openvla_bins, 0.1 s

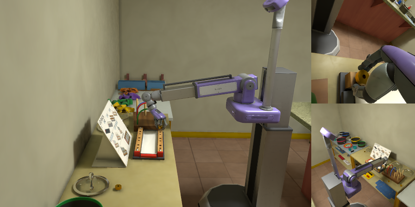R 34 165 2056, -2 96 29, 84 18 -51, 35, tips 16 22 122, 24 70 123, 7 75 123, -7 29 65, -17 31 57. Base. Camera 1659, 2 -96 -29

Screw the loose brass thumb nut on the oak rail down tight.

128 127 128 128 128 128 98 127 129 128 128 128 128 128 128 128 128 128 129 128 129 130 128 128 128
